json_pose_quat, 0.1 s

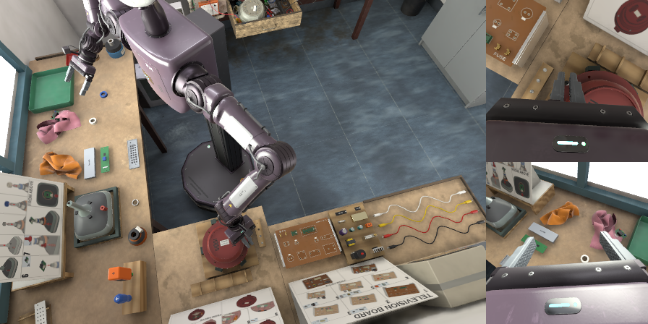R 347 -439 305, 82 7 -57, 9 -100 0, 110. L 236 578 101, 4 54 -84, 100 -7 0, 8. Base. Camera 339 710 1255, -26 -33 -91, -73 69 -3
{"right": {"position": [0.347, -0.439, 0.305], "rotation": [0.020, -0.886, -0.039, -0.462], "gripper": 0.110}, "left": {"position": [0.236, 0.578, 0.101], "rotation": [0.193, -0.701, -0.653, -0.209], "gripper": 0.008}, "base": [0.000, 0.000, 0.000]}

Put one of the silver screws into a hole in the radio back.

{"right": {"rotation": [0.021, -0.886, -0.039, -0.462]}, "left": {"position": [0.258, 0.589, 0.109], "rotation": [0.208, -0.652, -0.704, -0.192], "gripper": 0.000}}
